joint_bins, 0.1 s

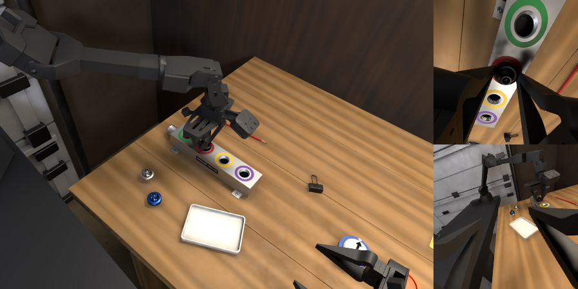R joints 10 6 130 90 81 46, 341 -217 195, -6 99 -11, 100 6 -3, 66. L joints 38 46 53 0 80 -41, 495 126 54, 0 -1 -100, 98 18 0, 31. Camera 113 -192 610, 53 40 -74, 68 -73 9

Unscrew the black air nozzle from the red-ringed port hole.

128 128 128 128 128 128 255 128 128 128 128 128 173 101
